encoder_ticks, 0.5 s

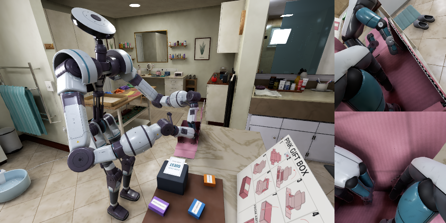R joints 37 27 -43 107 36 -48 58, 638 70 31, -5 69 -72, 100 7 0, 26, tips 21 26 153, 22 91 154, 9 54 85. L joints 41 31 -26 101 60 -85 -55, 649 168 27, 16 13 -98, -11 99 12, 16, tips 22 -33 153, 23 -84 154, 9 -54 93. Torso joints 537. Base. Camera 834 -812 585, -34 86 -38, 93 36 -3
2465,2360,1564,3264,2460,1497,2709,26,21,26,153,22,91,154,9,54,85,2511,2404,1750,3200,2731,1083,1427,16,22,-33,153,23,-84,154,9,-54,93,537,0,0,2048

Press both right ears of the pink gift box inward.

2416,2470,1624,3285,2578,1599,2655,16,22,36,152,23,81,153,9,54,88,2512,2400,1739,3189,2717,1086,1424,29,22,-33,153,20,-110,156,9,-54,93,536,0,0,2048
